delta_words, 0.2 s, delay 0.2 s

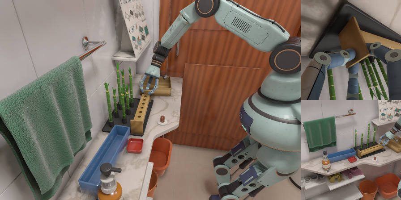R -19 516 961, -33 84 -42, 0 -45 -89, 18, tips 0 0 143, 19 17 147, -19 17 147. Base. Camera 594, 0 51 86, 100 -1 0

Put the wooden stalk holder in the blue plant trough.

R right 8 up 52 near 5 tipnear 2 close 16t500517488i492482494m508482494 B500500500
